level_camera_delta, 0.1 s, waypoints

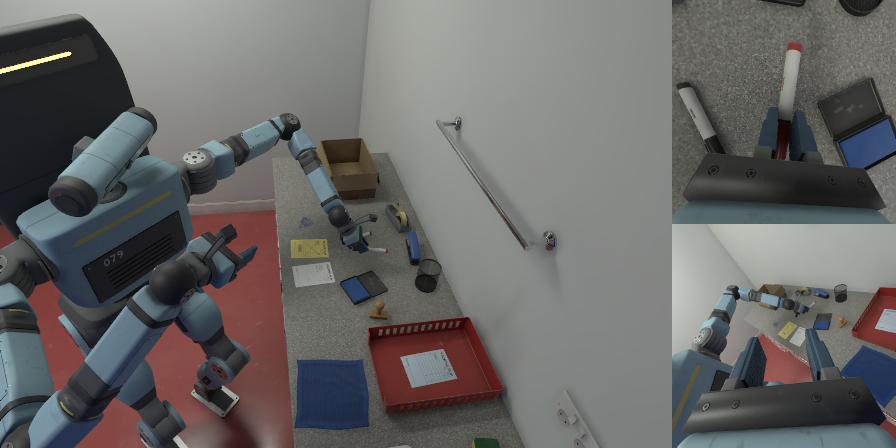R -175 607 617, 48 27 84, 79 29 -54, 50. L 151 1109 1139, 57 82 -4, -7 0 -100, 17. Camera 1179, 3 66 75, 100 -4 0

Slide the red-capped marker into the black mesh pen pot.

R541566522509515524501 L481446446493526493483
